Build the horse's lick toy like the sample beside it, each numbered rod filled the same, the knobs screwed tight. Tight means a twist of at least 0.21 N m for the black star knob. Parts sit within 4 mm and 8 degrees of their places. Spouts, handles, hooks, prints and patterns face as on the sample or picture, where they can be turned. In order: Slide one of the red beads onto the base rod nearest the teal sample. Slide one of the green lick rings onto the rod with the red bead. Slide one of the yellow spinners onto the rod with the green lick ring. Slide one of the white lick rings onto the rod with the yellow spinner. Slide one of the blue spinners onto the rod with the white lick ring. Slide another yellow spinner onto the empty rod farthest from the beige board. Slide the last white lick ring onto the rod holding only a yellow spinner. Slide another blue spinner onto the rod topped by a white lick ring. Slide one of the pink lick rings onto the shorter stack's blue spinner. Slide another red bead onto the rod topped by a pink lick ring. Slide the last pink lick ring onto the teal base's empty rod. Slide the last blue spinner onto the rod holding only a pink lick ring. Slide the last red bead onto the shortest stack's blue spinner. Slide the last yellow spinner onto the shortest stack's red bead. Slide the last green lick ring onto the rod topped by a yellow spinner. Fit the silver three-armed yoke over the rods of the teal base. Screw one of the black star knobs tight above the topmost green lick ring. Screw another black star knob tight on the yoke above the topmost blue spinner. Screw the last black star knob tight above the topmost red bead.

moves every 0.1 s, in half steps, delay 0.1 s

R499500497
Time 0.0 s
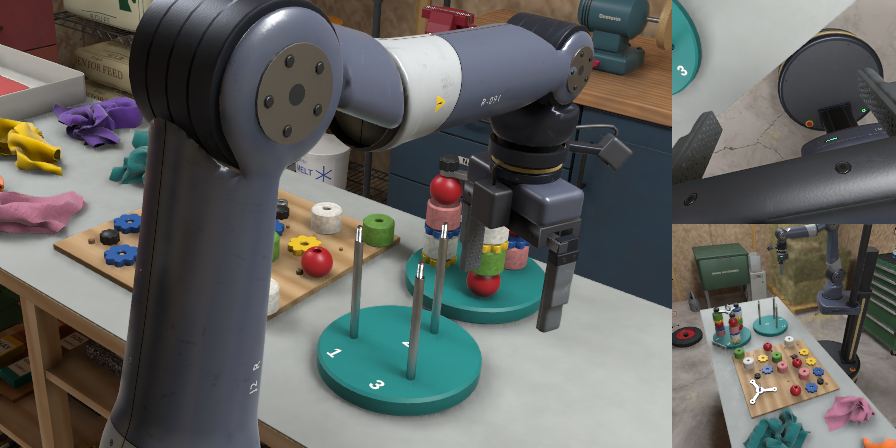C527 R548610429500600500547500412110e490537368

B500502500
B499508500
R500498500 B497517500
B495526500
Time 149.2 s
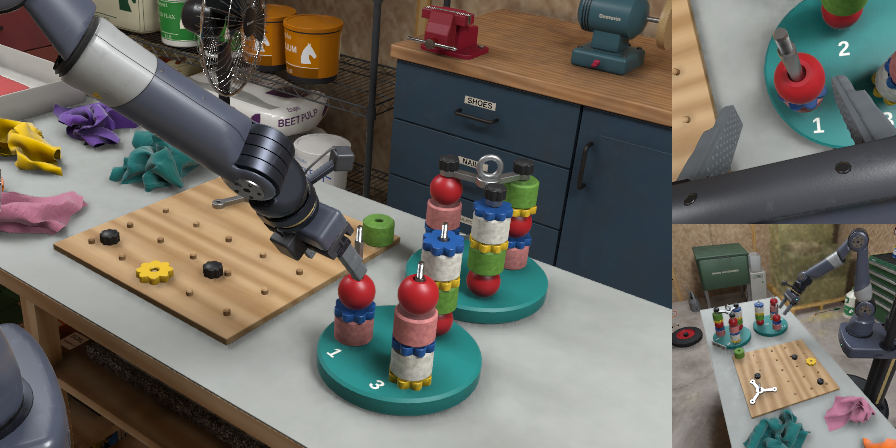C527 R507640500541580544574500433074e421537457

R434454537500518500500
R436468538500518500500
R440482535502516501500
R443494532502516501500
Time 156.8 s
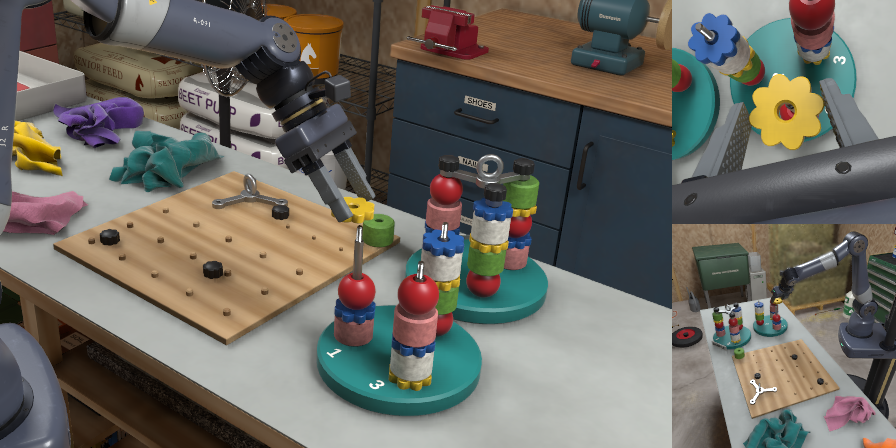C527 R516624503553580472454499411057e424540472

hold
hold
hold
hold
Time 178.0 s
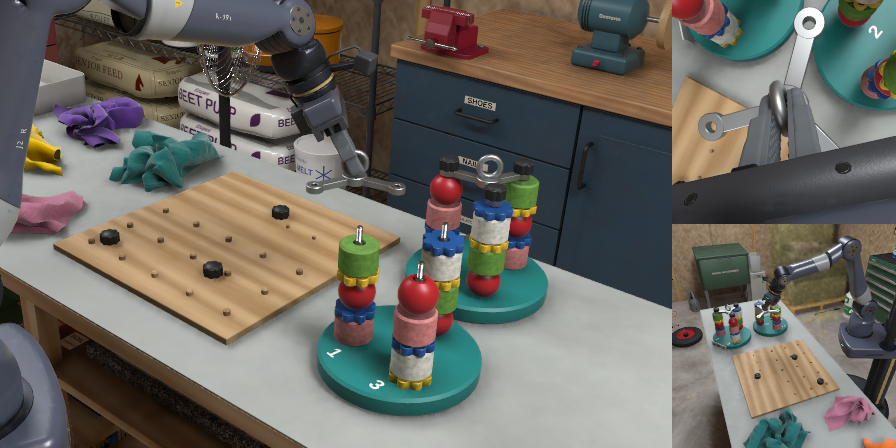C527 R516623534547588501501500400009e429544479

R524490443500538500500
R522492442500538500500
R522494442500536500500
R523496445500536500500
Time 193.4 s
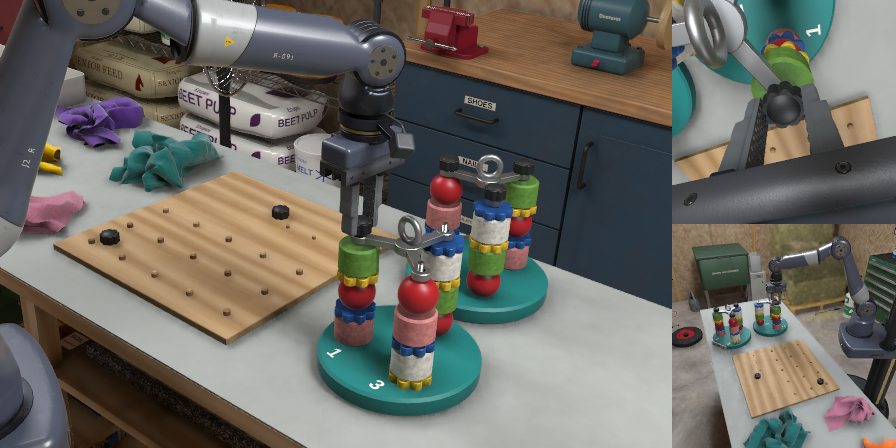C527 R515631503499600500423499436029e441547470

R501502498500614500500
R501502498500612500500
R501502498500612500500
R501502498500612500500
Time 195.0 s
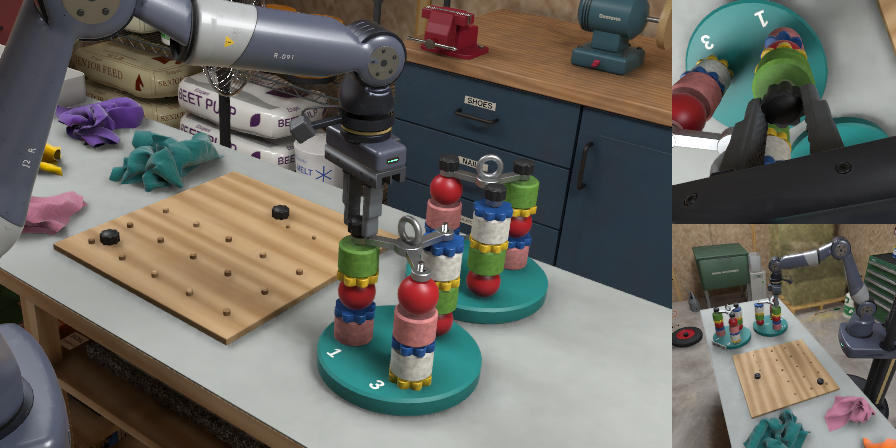C527 R516631503500600500442500582029e441547470

hold
hold
R498500499500498500500
R498502499500464500500
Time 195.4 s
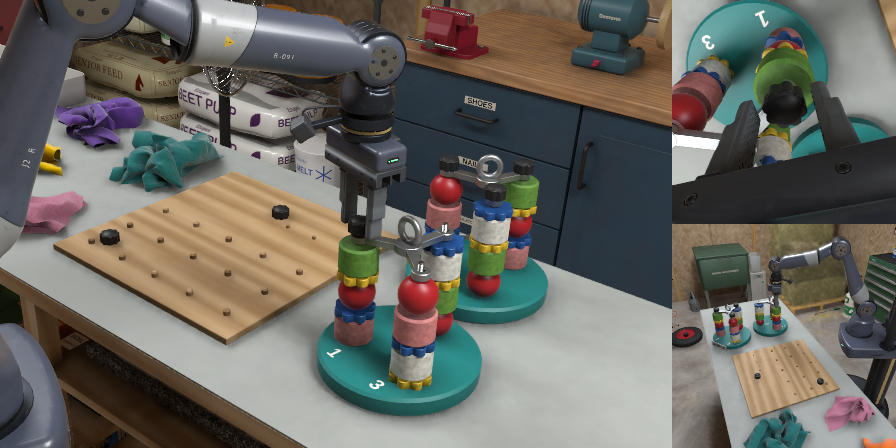C527 R516631503500600500442500582043e441547470

R498502499500418500500
R499500497500394500500
R499500497500392500500
R499498497500390500500
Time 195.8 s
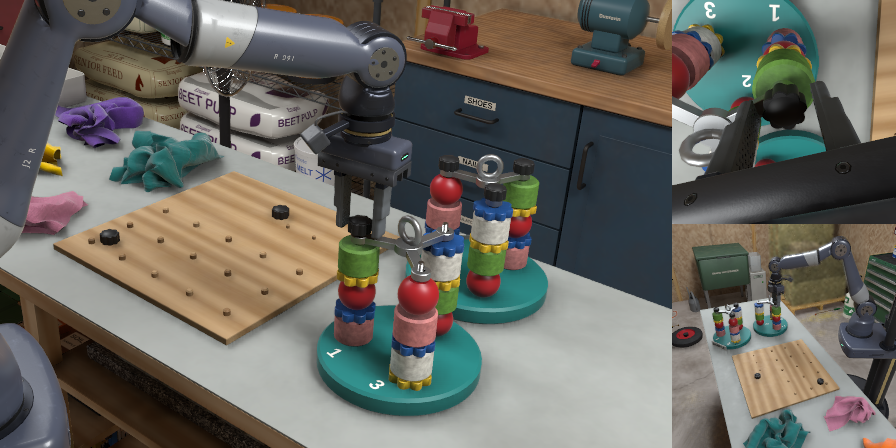C527 R516631503500600500410500543043e441547470

R498498499500388500500
R500498500500388500500
R500498500500390500500
R499498497500390500500
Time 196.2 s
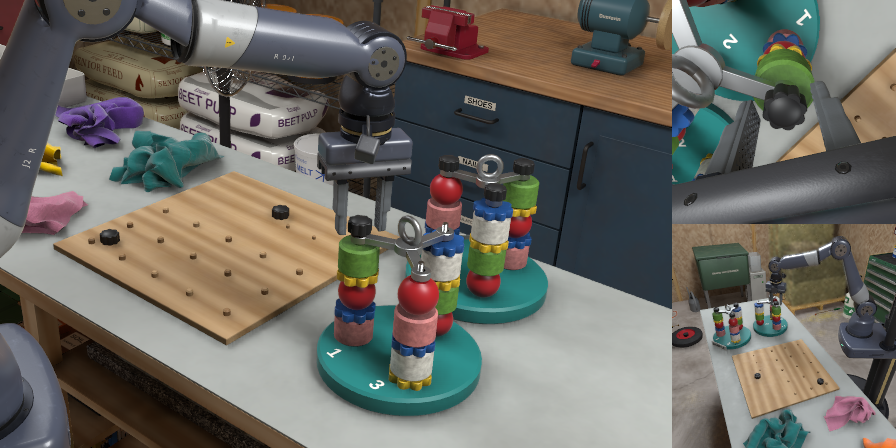C527 R516631503500600499412499453043e442547470

R499498497500390500500
R499498497500388500500
R498498499500388500500
R498498499500388500500
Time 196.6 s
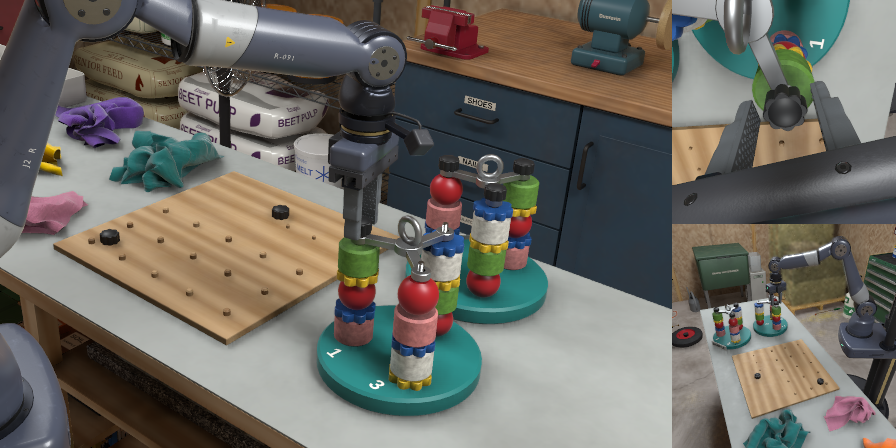C527 R516631503500600499466499406043e441547470

R498498499500388500500
R499500497500388500500
R499500497500388500500
R498498499500390500500
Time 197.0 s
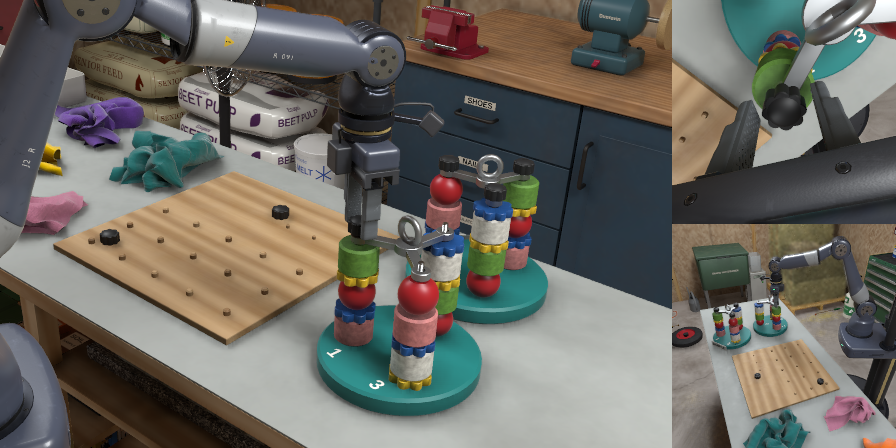C527 R516631503500600500547500412043e441547470

R498498499500390500500
R498498499500388500500
R499498497500388500500
R499498497500390500500
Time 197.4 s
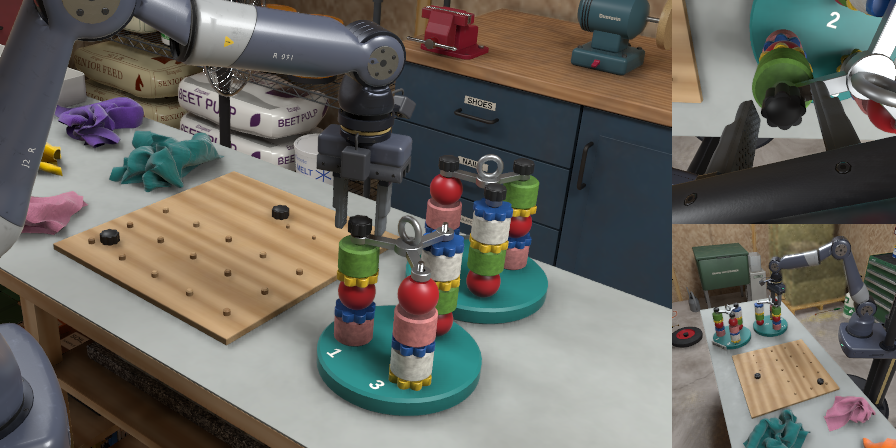C527 R516631503500600500597500477043e441547470

R501498498500388500500
R500498500500388500500
R498498499500388500500
R496498498500390500500
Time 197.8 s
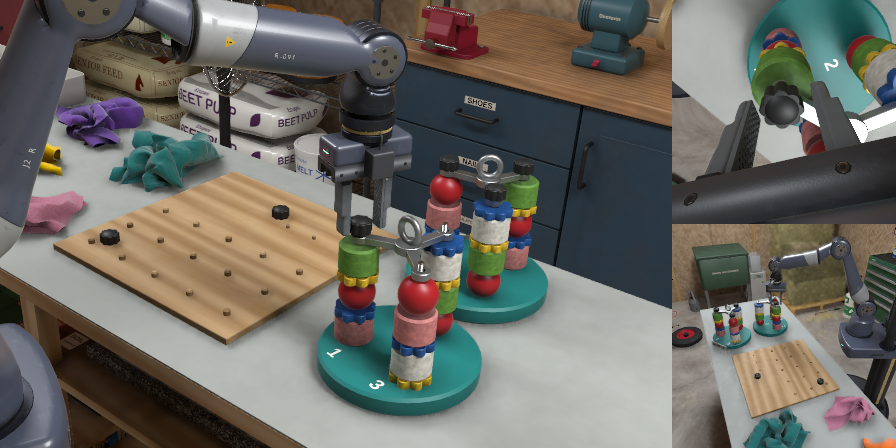C527 R516631503500600500583500556043e441547470

R499498497500390500500
R499498497500390500500
R498500499500394500460
R498500499500426500460
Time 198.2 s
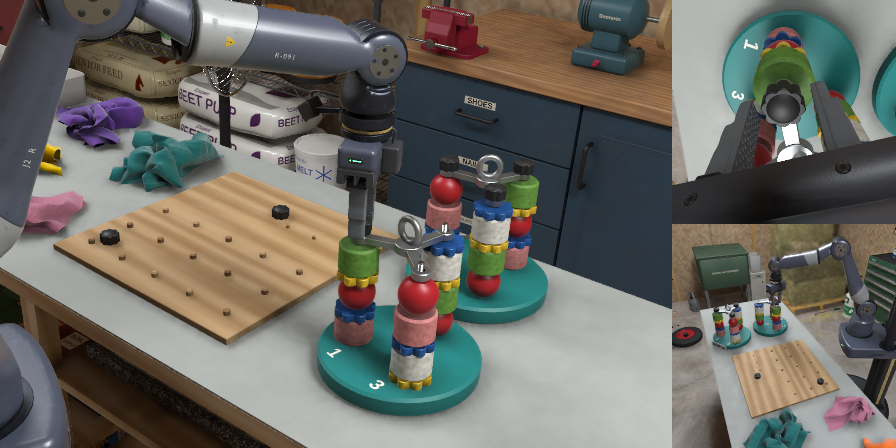C527 R516630503499600500514500599043e442547470

R498498499500472500460
R499498497501498498500
R499498497501508498500
R499498497500542500500
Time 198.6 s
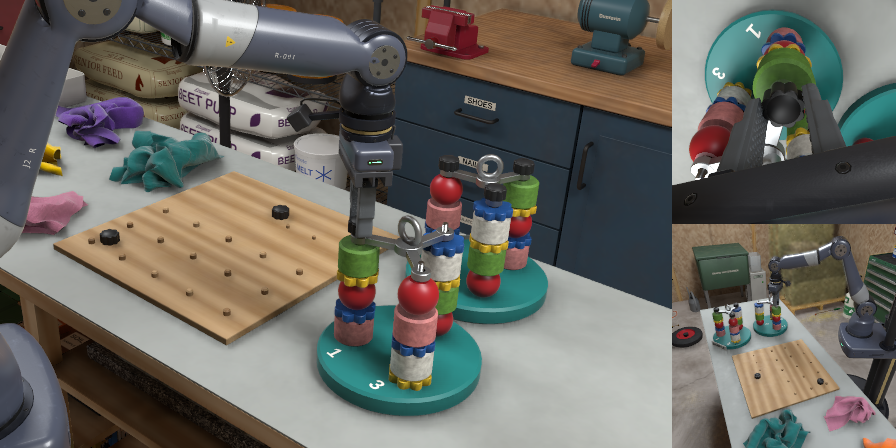C527 R516631503500600500482500598031e441547470

R499498497500584500500
R498498499500606500500
R498498499500610500500
R498498499500610500500
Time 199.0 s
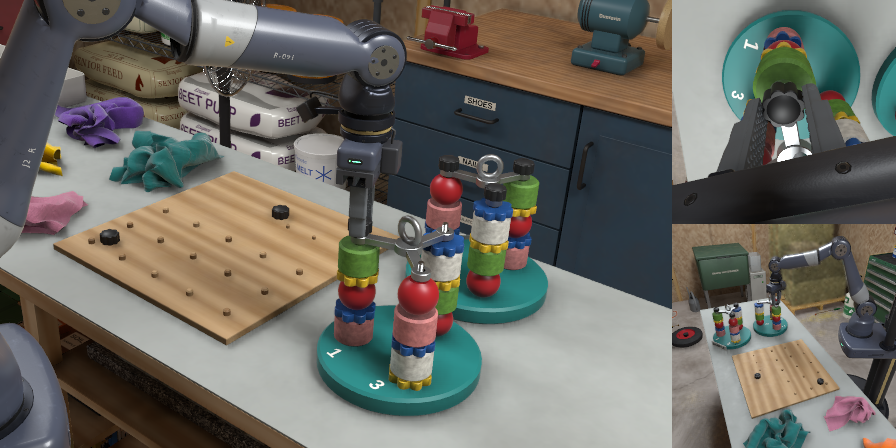C527 R516631503500600500534501594031e441547470

R498498499500610500500
R500498500501610498500
R500498500501608498500
R500498500500610500500
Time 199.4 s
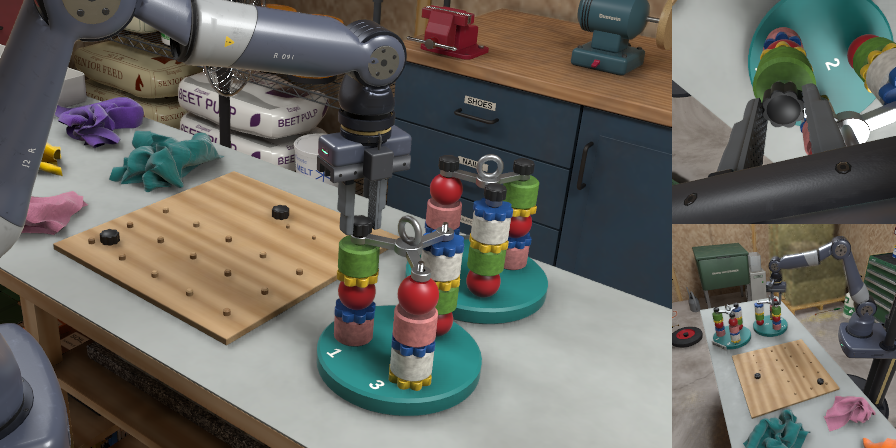C527 R516631502500600500593500538031e441547470

R500498500500610500500
R500498500501610498500
R500498500501610498500
R500498500500610500500
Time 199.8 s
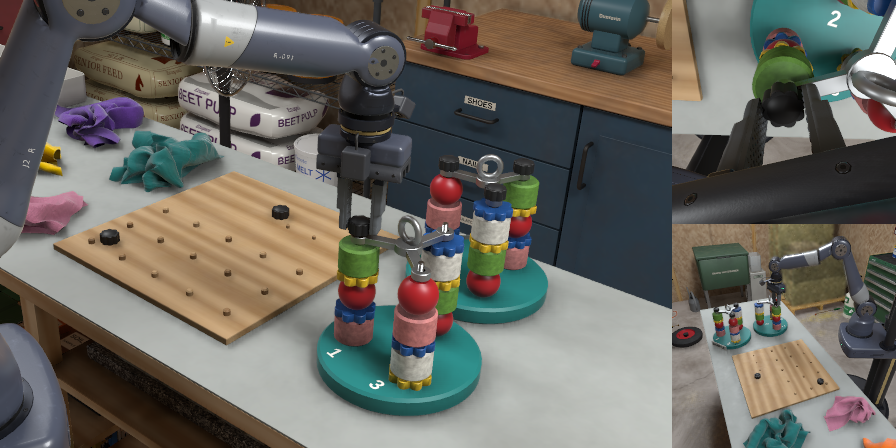C527 R515631502500600500591500458031e441547470

R503498499500610500500
R503498499500612500500
R503498499499612497500
R503498499499608497500
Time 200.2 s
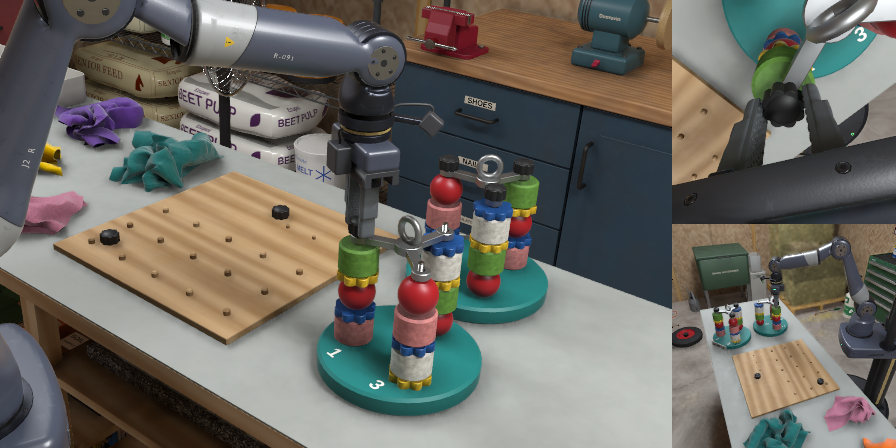C527 R515631503499600500529500404031e441547470

R503498499500610500500
R501498498500612500500
R501498498498612499500
R501498498498610499500
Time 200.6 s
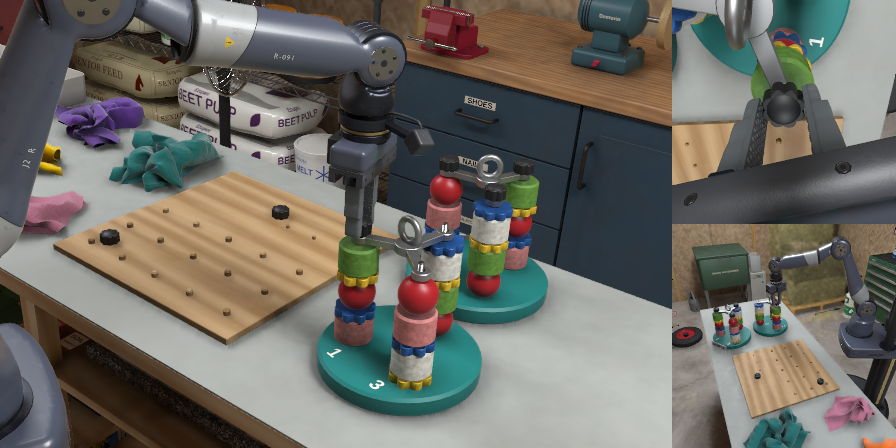C527 R515631503499600500449500414031e441547470

R502498496498610499500
R502498496498610499500
R502498496498610499500
R502498496500608500500
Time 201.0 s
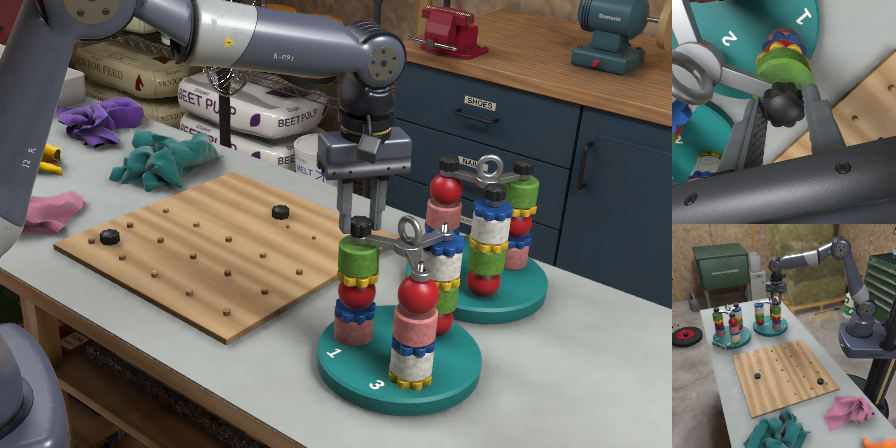C527 R516631503500600500402500480031e441547470

R501498498500612500500
R499498497500612500500
R499498497500606500500
R499498497500574500500
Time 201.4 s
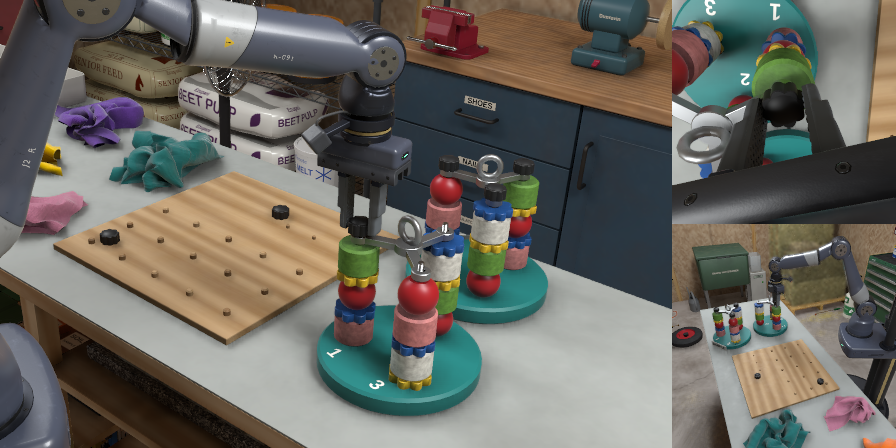C527 R516631503500600500419500559031e441547470

R499498497500528500500
hold
hold
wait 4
R499496497500500500513
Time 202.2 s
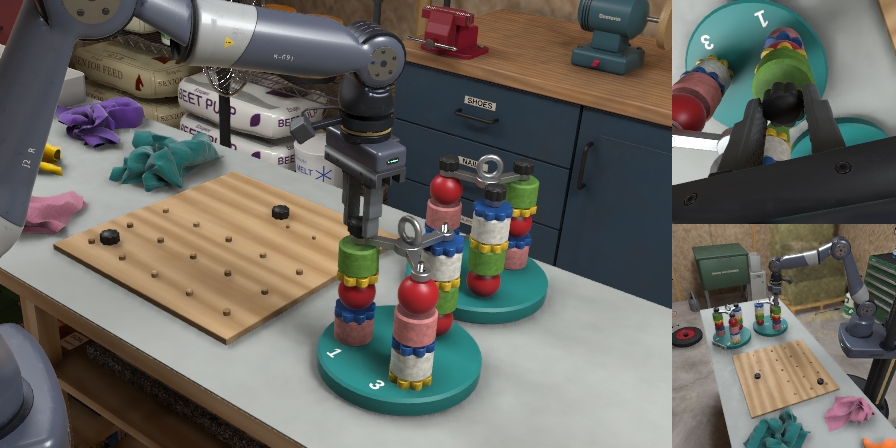C527 R516631503500600500442500582031e441547470

hold
hold
R499500497
R499500497500484500500
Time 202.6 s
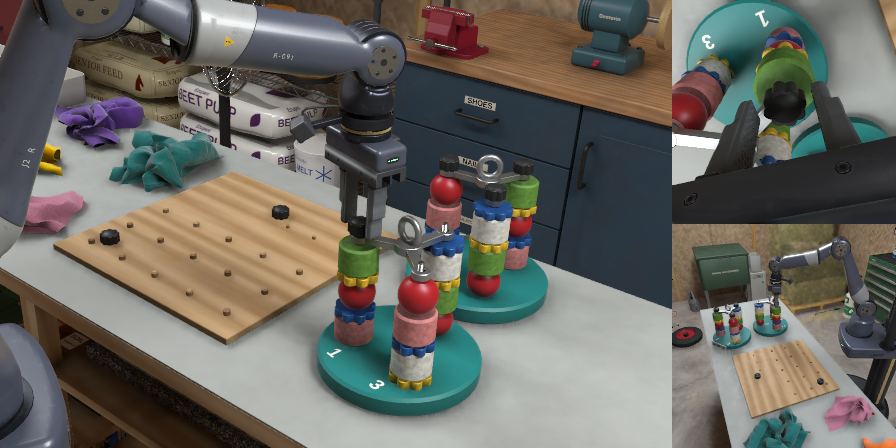C527 R516630503500600500442500582044e441547470

R498500499500440500500
R498498499500404500500
R498498499500390500500
R499498497500388500500
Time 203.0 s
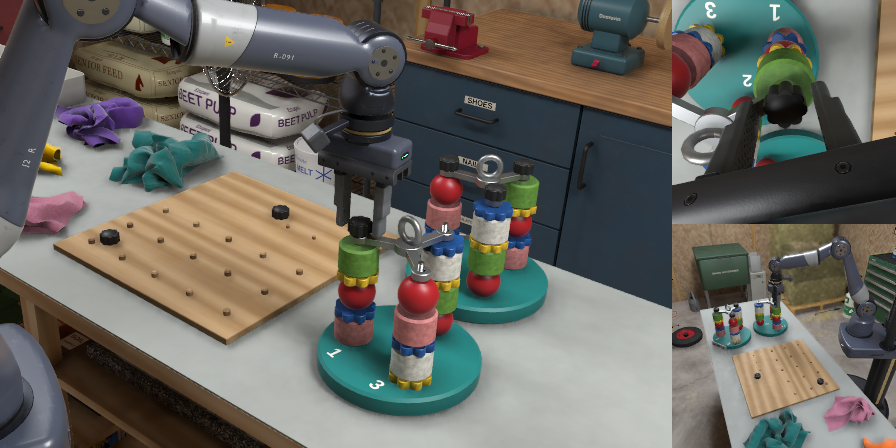C527 R516631503500600500410500544044e441547470

R499500497500388500500
R499500497500388500500
R498498499500388500500
R498498499500388500500
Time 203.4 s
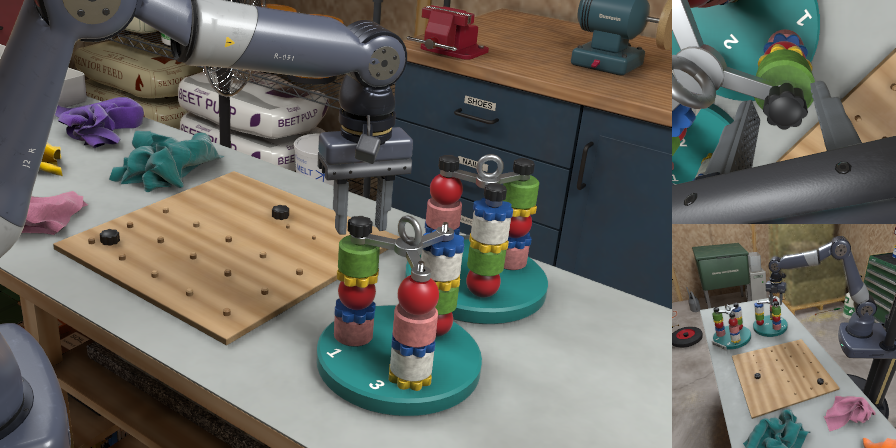C527 R516631502500600500407500462044e441547470

R498498499500388500500
R499500497500388500500
R499498497500388500500
R498498499500390500500
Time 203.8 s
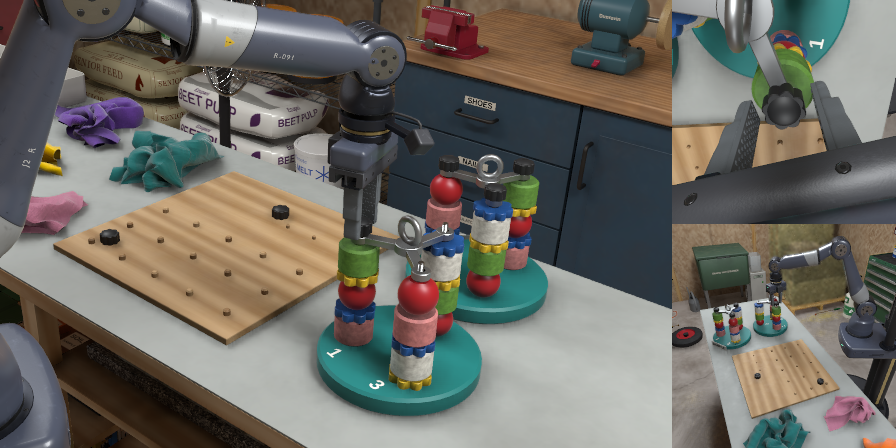C527 R516631502500600500467500406044e441547470

R498498499500390500500
R498500499500390500500
R499500497500392500500
R499498497500388500500
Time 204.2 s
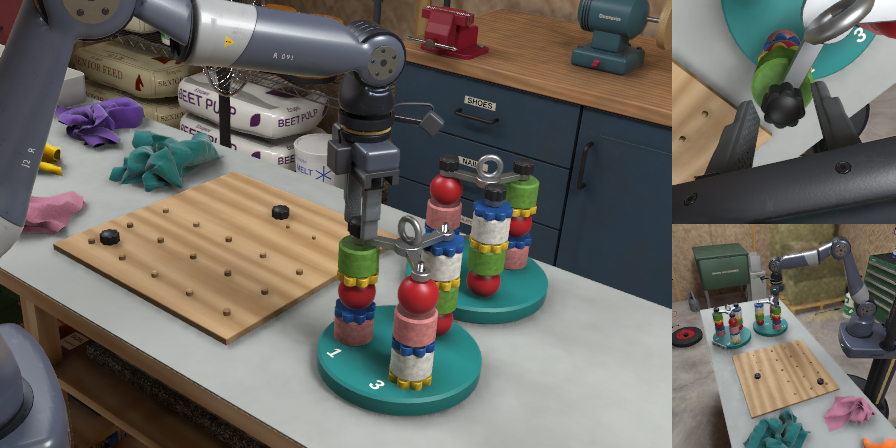C527 R516631503500600500547500412044e441547470

R501498498500388500500
R500498500500390500500
R498500499500390500500
R498498499500388500500
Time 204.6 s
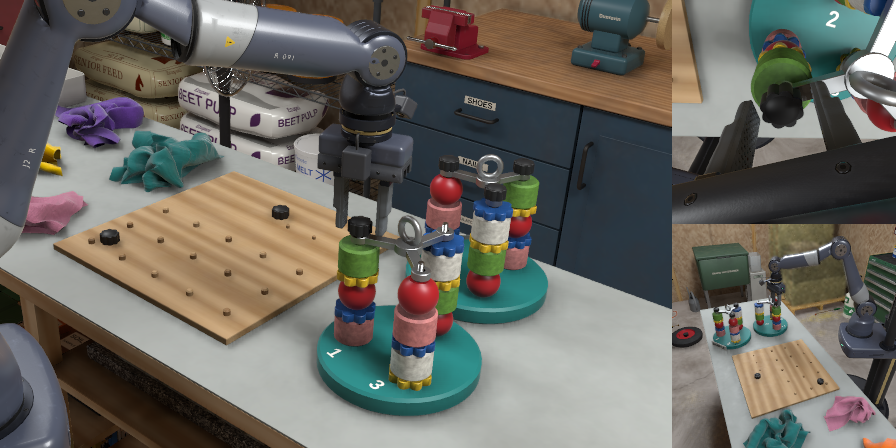C527 R516631503500600500597500476044e441547470

R499498497500388500500
R499500497500390500500
R498500499500390500500
R498498499500390500500
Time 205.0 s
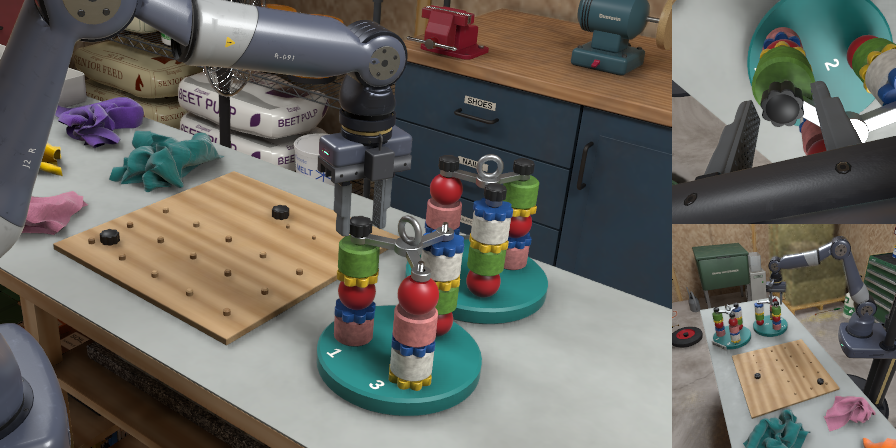C527 R516631502500600500583500556044e441547470

R498498499500390500500
R499498497500390500500
R499498497500390500500
R499498497500408500460
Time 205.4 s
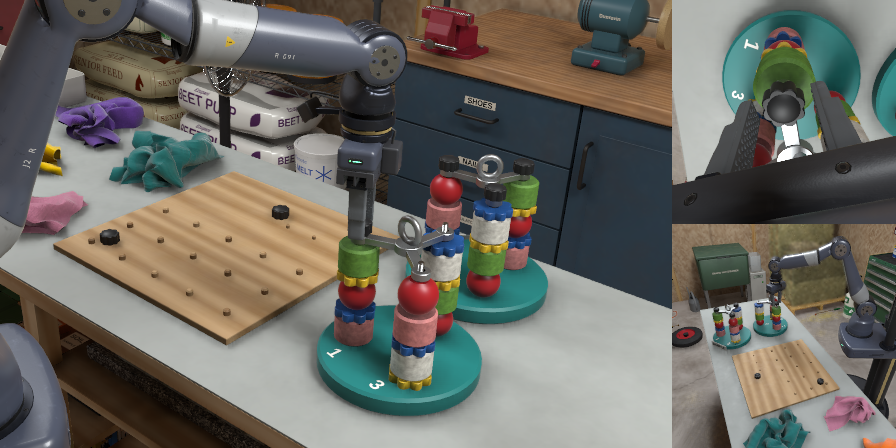C527 R516631502500600499514501599044e441547470

R498500499502450501460
R498500499502486501460
R499498497501504498500
R499498497501524498500
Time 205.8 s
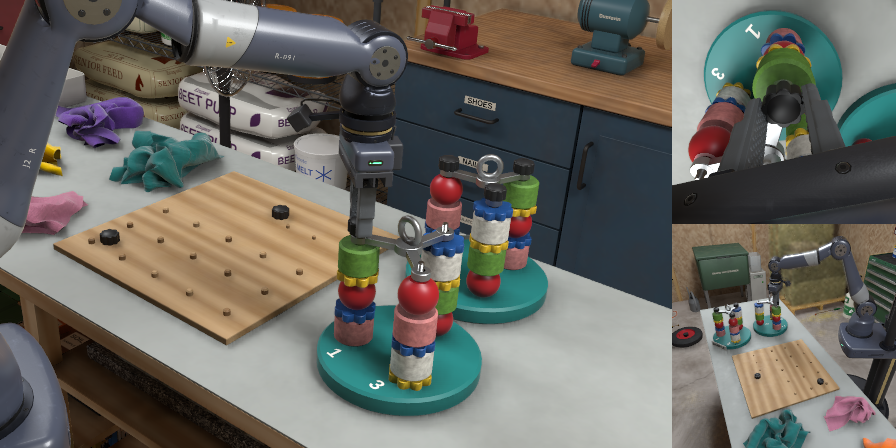C527 R516631503499600500482500598030e442547470

R499498497500564500500
R499498497500596500500
R499498497500608500500
R499498497500610500500
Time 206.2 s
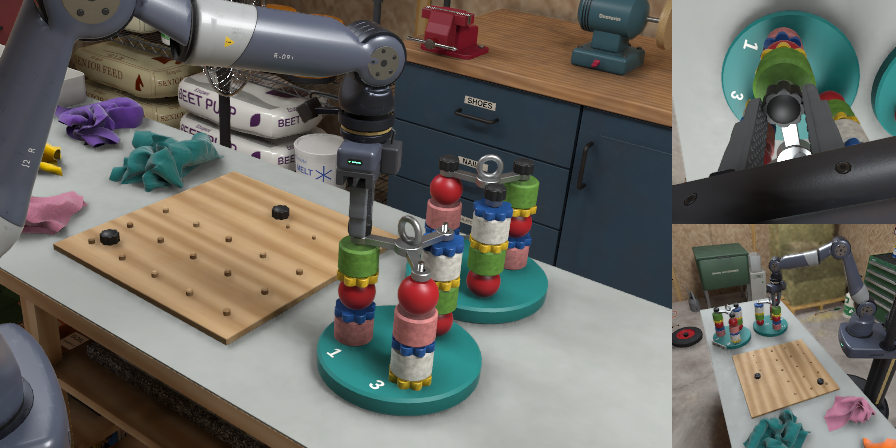C527 R516631503500600500534500594030e441547470

R499498497500610500500
R499500497500612500500
R499500497500610500500
R501500498500612500500
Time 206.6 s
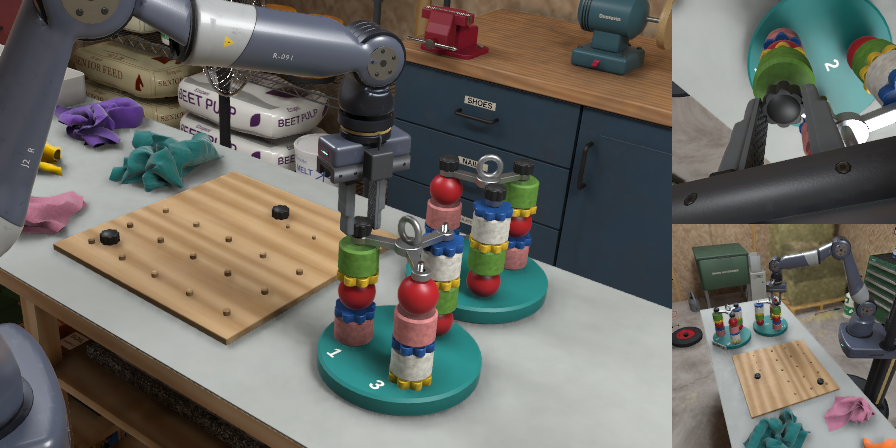C527 R516631502500600500592500538030e441547470

R501500498500610500500
R501500498500610500500
R501500498500610500500
R501500498500610500500
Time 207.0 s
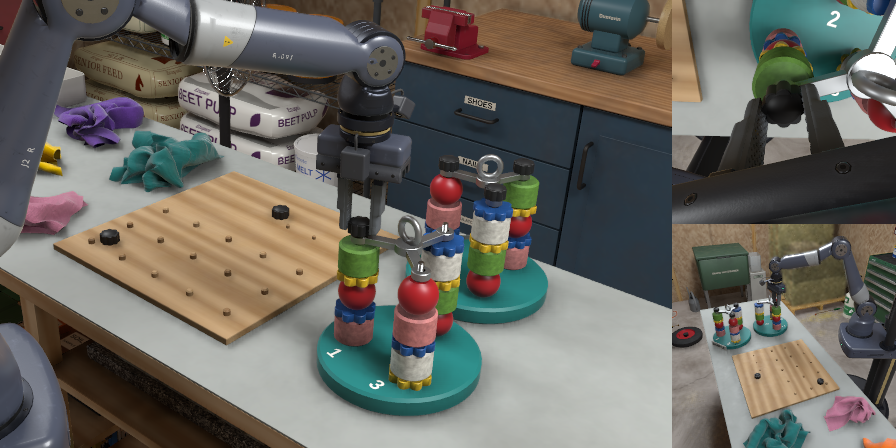C527 R516631502500600500590500457030e441547470

R501500498500610500500
R501500498500610500500
R501500498500610500500
R501500498500610500500
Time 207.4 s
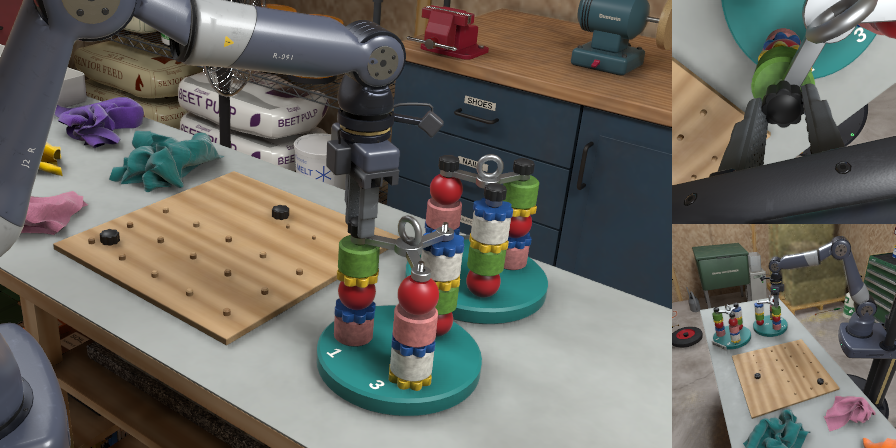C527 R515631503500600499529500404030e441547470

R501500498500610500500
R502500496500610500500
R502500496500610500500
R502500496500612500500
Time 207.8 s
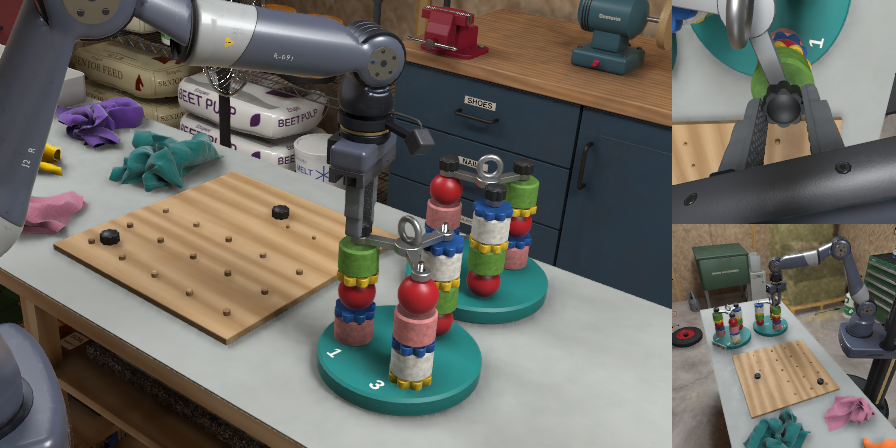C527 R515631503499600500450500414030e441547470

R502500496498610499500
R502500496498610499500
R502500496500612500500
R502500496500610500500
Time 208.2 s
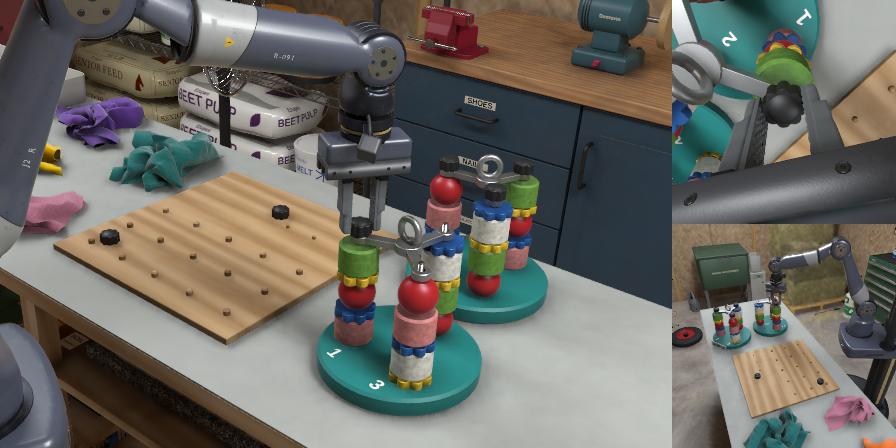C527 R516631503499600500402499480030e441547470

R500500496500610500500
R500500496500610500500
R500500496500612500500
R500500496500594500500
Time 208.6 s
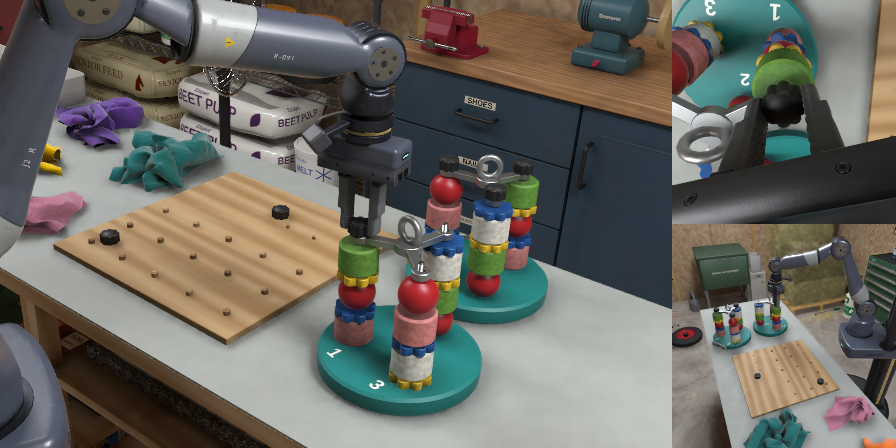C527 R516631503500600500419500559030e441547470

R499500497500550500500
hold
hold
R499500497500500500514
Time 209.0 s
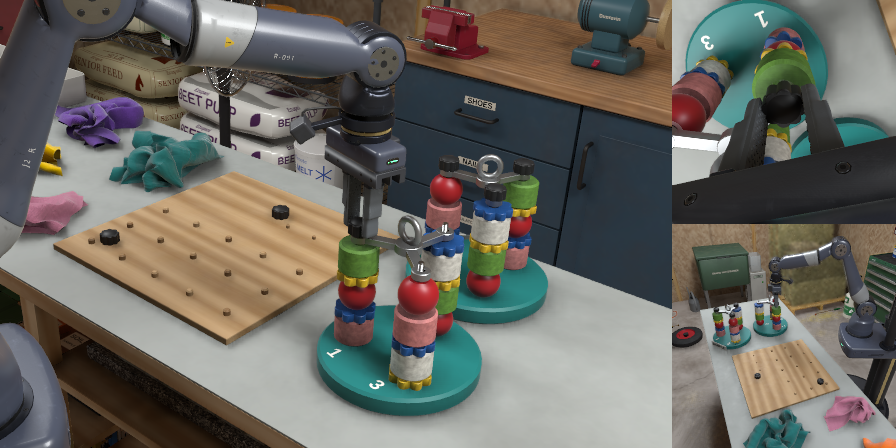C527 R516631503500600500442500582030e441547470

hold
hold
R499498497
R499498497500496500500
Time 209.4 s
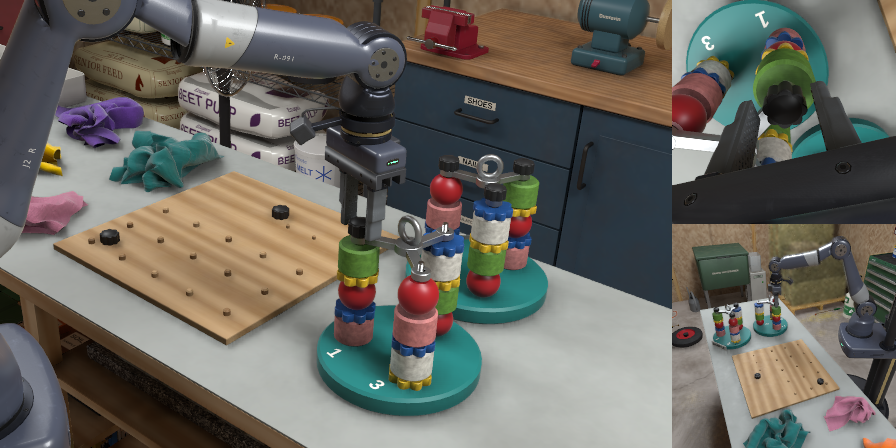C527 R516631502500600500442500582044e441547470

R498498499500462500500
R498498499500418500500
R498498499500394500500
R499498497500388500500
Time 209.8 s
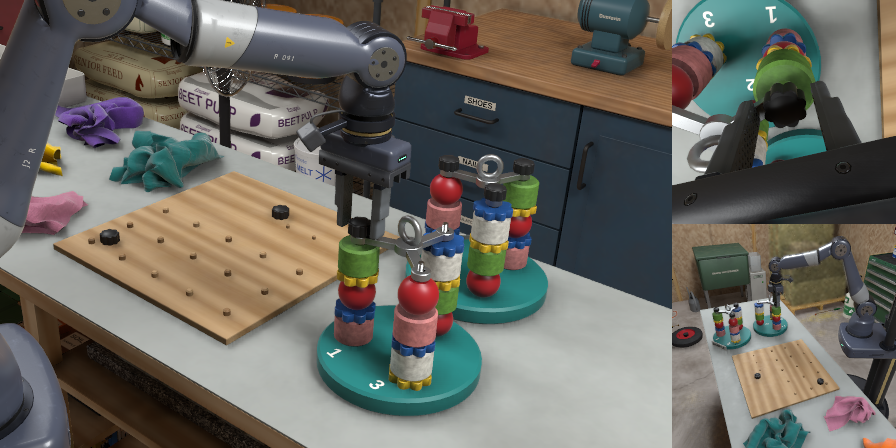C527 R516631502500600500415500552044e441547470

R499500497500390500500
R499500497500390500500
R498500499500388500500
R500498500500388500500
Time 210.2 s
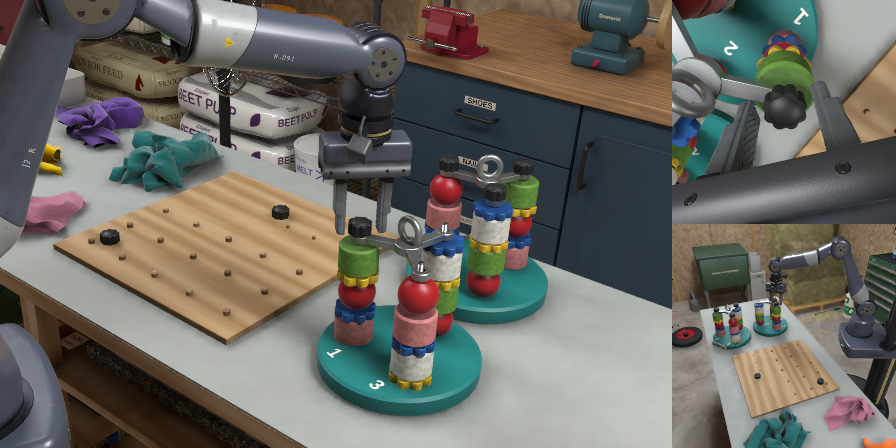C527 R516631502500600499404500472044e441547470

R500498500500390500500
R499500497500388500500
R499500497500390500500
R499498497500392500500
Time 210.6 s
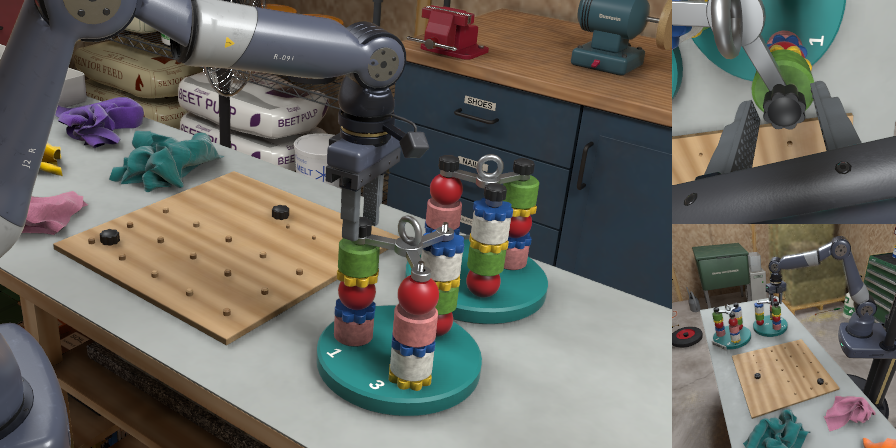C527 R516631502500600499457499410044e441547470

R498498499500390500500
R498498499500390500500
R498500499500388500500
R499500497500390500500
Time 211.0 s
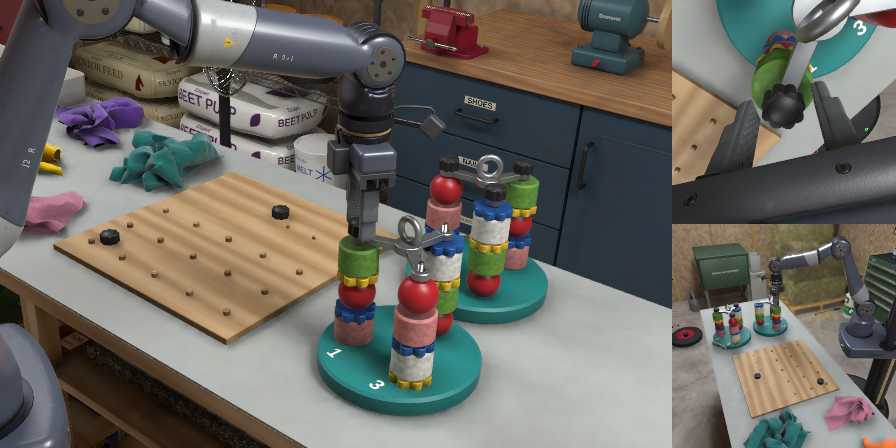C527 R516631503500600500538500407044e441547470

R499498497500390500500
R498498499500390500500
R498500499500388500500
R498500499500390500500
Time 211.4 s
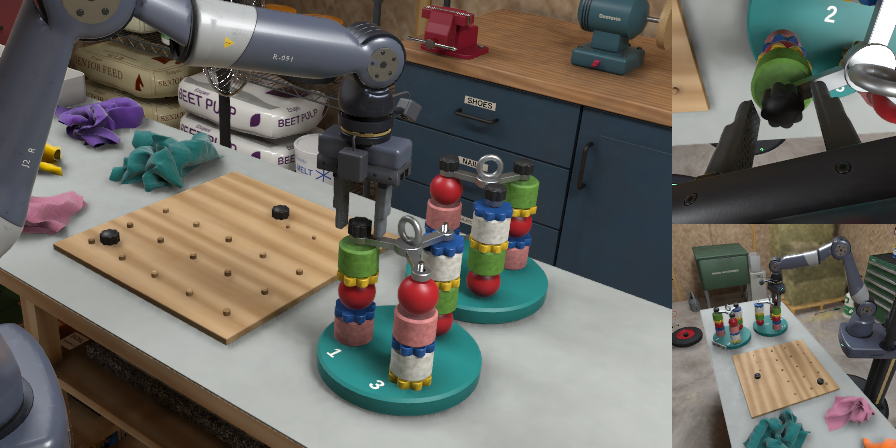C527 R516631502500600500594500466044e441547470

R499500497500388500500
R499498497500388500500
R500498500500388500500
R500498500500390500500
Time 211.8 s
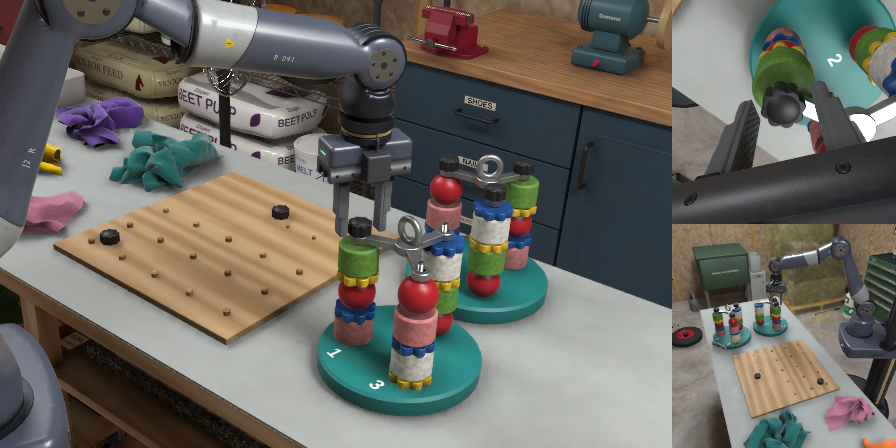C527 R516631502500600500588500548044e441547470

R498500499500390500500
R499500497501388498500
R499498497501390498500
R498498499500394500460
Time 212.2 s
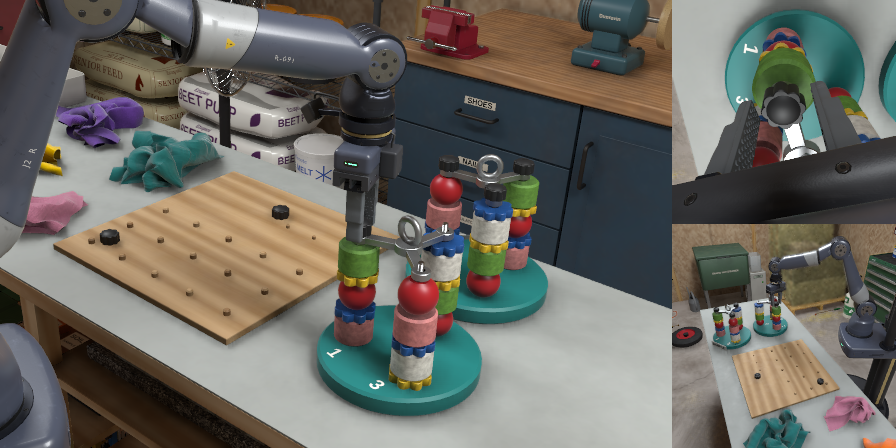C527 R516631502500600500524500597044e442547470

R498498499500426500460
R498500499500472500460
R499498497500498500467
R499498497500508500500
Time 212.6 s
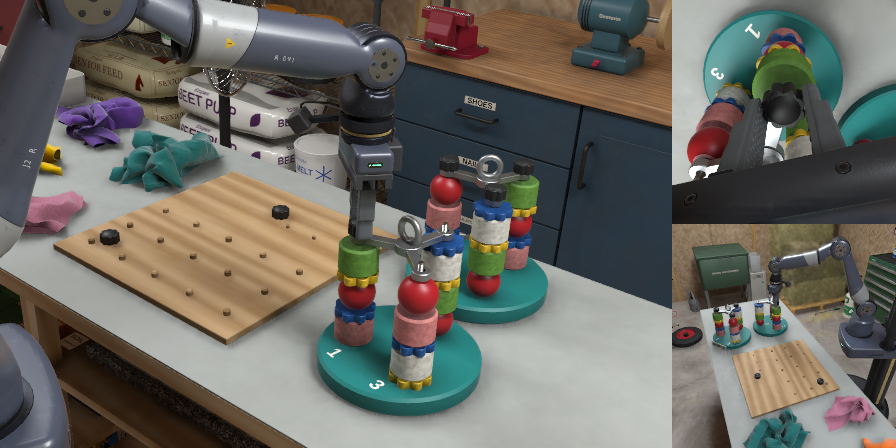C527 R516631503500600500481500598031e442547470

R499498497500542500500
R499498497500584500500
R499498497500606500500
R499498497500612500500
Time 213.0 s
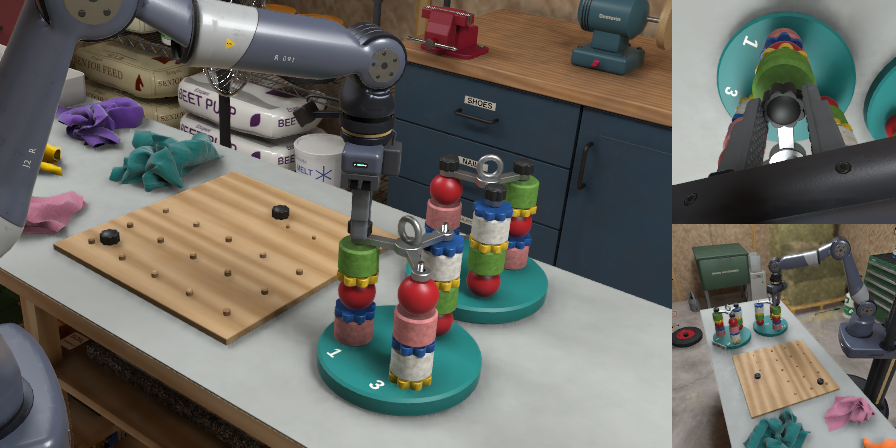C527 R516631503500600500534500594030e442547470

R499498497500610500500
R499498497500610500500
R498498499500610500500
R500498500500610500500
